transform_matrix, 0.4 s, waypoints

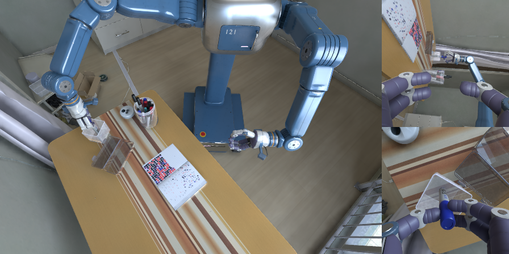R 488 -630 112, 7 4 -100, 91 41 8, 8, tips 0 -14 129, 12 11 131, -12 11 130. L 571 -33 164, 1 -100 -6, 0 -6 100, 38, tips 0 28 129, 12 -27 131, -12 -27 131. Camera 902 -186 824, -50 0 -87, -3 100 2
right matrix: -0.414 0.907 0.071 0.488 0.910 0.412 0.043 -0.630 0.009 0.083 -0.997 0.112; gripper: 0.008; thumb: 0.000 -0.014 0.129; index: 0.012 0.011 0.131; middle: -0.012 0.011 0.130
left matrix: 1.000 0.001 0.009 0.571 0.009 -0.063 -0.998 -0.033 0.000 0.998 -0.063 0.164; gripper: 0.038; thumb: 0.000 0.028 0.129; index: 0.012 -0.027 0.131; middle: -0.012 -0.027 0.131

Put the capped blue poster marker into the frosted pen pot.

right matrix: -0.417 0.906 0.071 0.488 0.909 0.415 0.045 -0.630 0.011 0.083 -0.996 0.110; gripper: 0.006; thumb: 0.000 -0.015 0.129; index: 0.012 0.012 0.131; middle: -0.012 0.012 0.130
left matrix: 1.000 0.001 0.010 0.571 0.010 -0.064 -0.998 -0.033 0.000 0.998 -0.064 0.164
